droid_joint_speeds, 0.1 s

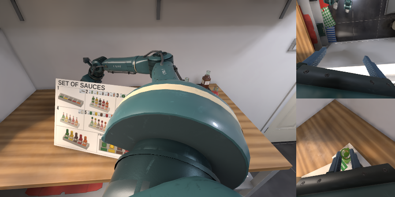R joints 68 80 -77 70 -90 39 1, 539 -630 1000, 65 -12 -75, -20 -98 -2, 25. L joints 135 35 -113 86 125 -97 46, 459 189 1254, 0 0 -100, 0 100 0, 110. Torso joints 455. Base. Head -76 36. Camera 51 -85 1398, 20 -78 -59, -97 -25 0

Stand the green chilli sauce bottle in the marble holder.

[0.01, -0.03, 0.00, -0.03, -0.03, 0.05, 0.00, 0.62, -0.01, 0.00, 0.00, -0.01, 0.00, 0.00, 0.00, 0.00, 0.000, 0.000, 0.000, 0.00, 0.00, 0.00]
